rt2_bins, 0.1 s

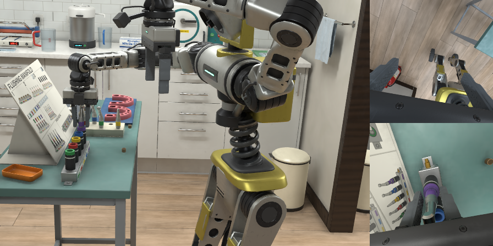R 443 -332 104, 0 0 -100, -97 25 0, 30. L 338 272 389, 0 0 -100, 0 -100 0, 110. Base. Camera 595 1270 626, -30 -91 -30, -95 30 5

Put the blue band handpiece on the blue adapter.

0 128 128 133 128 128 128 185 128 128 128 128 128 128 0 128 128 128
